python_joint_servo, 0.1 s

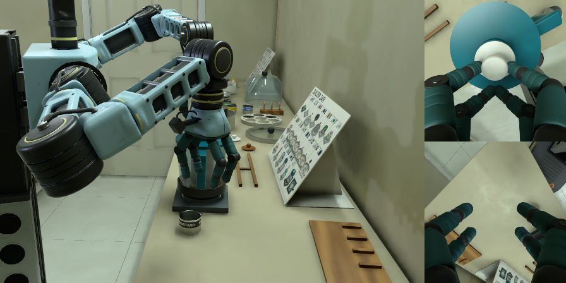R joints 121 106 -98 133 -80 112 90, 290 -394 215, 0 0 -100, -50 86 0, 54, tips 19 -35 131, 19 35 131, -19 35 131, -19 -35 131. L joints 118 4 -97 92 -63 85 -55, 371 -74 235, 1 0 -100, -76 -65 -1, 25, tips 19 20 130, 19 -22 131, -19 -5 131, -19 5 131. Torso joints 678. Base. Camera 46 -1102 521, 32 90 -31, 94 -33 2
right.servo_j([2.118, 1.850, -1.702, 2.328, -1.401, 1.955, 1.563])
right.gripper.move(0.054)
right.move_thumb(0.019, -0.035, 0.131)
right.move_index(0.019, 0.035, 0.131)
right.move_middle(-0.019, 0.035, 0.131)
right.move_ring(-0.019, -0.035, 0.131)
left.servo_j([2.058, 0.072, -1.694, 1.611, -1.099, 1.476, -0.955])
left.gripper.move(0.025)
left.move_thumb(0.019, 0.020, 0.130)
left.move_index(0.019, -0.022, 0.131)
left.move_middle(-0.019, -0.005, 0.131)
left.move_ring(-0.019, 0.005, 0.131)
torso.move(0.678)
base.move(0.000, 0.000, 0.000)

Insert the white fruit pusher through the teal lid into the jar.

right.move_thumb(0.018, -0.036, 0.131)
left.servo_j([2.047, 0.074, -1.706, 1.625, -1.111, 1.459, -0.948])
left.gripper.move(0.011)
left.move_thumb(0.019, 0.009, 0.126)
left.move_index(0.019, -0.005, 0.125)
left.move_middle(-0.019, 0.012, 0.122)
left.move_ring(-0.019, -0.012, 0.122)
